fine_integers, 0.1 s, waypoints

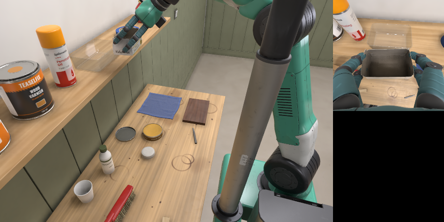R 228 561 645, -8 70 -71, 99 13 0, 97, tips 19 -59 148, 18 54 147, -18 60 147, -18 -62 147. Camera -430 210 911, 74 25 -62, 31 -95 -1
22833,56128,64504,-16376,-18606,-6749,9722,1872,-5936,14790,1842,5387,14720,-1842,5995,14739,-1842,-6232,14690

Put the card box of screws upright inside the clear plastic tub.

22500,59306,65604,-16120,-18707,-6667,8278,1877,-5311,14875,1842,4127,14773,-1842,4572,14894,-1842,-4559,14879
